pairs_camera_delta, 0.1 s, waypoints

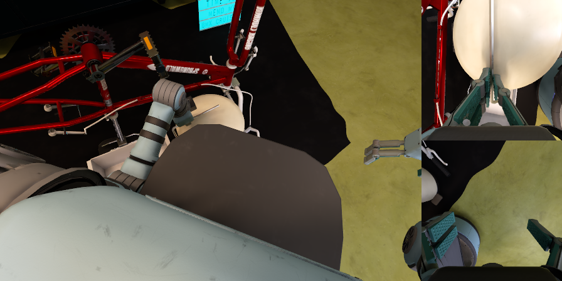R 475 65 592, 0 43 90, 94 32 -15, 120. L -81 -67 753, 7 17 98, 44 88 -18, 5. Camera 1072, 0 -43 -90

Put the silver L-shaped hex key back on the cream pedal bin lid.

R: position x=+0 y=+0 z=+1 rotation rx=-0.1 ry=-0.2 rz=+0.1 | L: position x=+33 y=-35 z=+25 rotation rx=-12.0 ry=-1.0 rz=+2.6 grip=-4
